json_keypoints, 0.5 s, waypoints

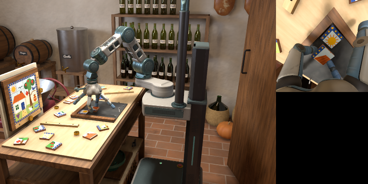R 447 236 879, 0 0 -100, -2 -100 0, 49, tips 0 -32 157, 126 0 136, 0 36 157, -126 0 135. Base. Camera -148 1546 1510, 22 -91 -35, -97 -23 0
{"arm": {"points": [446.5, 235.6, 999.4, 447.2, 270.6, 879.5, 446.0, 201.4, 879.3], "thumb": [0.0, -32.4, 156.9], "index": [126.0, 0.0, 135.9], "middle": [0.0, 35.8, 156.6], "ring": [-126.3, 0.0, 135.5]}, "base": [0.0, 0.0, 0.000]}

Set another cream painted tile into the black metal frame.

{"arm": {"points": [449.0, 234.7, 977.3, 449.6, 262.6, 857.5, 448.7, 208.0, 857.2], "thumb": [0.0, -19.5, 152.5], "index": [125.8, 0.0, 136.1], "middle": [0.0, 14.0, 148.2], "ring": [-125.9, 0.0, 135.8]}}
